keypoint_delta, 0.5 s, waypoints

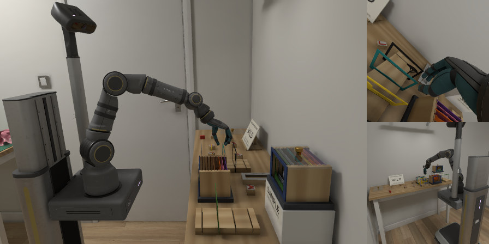R 146 350 1003, 3 100 -1, 99 -3 -13, 18, tips 12 25 104, 19 54 106, 5 56 105. Base. Camera 1296, -1 24 97, 100 5 0

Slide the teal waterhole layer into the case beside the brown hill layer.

R517525556500500501509499505t501500500i501500499m500499500 B500500500
